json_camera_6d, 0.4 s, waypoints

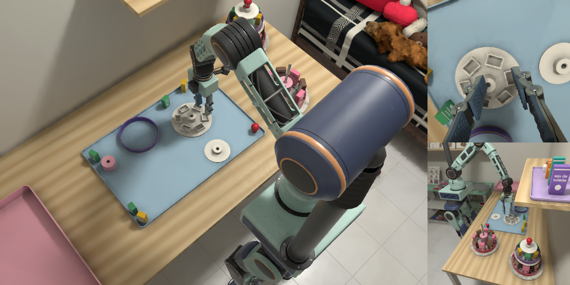R -37 -133 1522, -1 49 87, 61 69 -38, 44. Base. Camera 1374, 2 -49 -87
{"arm": {"position": [-0.037, -0.133, 1.522], "rotation": [0.790, -0.529, 0.310, 0.613, 0.692, -0.381], "gripper": 0.044}, "base": [0.000, 0.000, 0.000]}

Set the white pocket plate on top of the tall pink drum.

{"arm": {"position": [-0.082, -0.121, 1.555], "rotation": [0.806, -0.510, 0.301, 0.592, 0.707, -0.386], "gripper": 0.044}, "base": [0.000, 0.000, 0.000]}
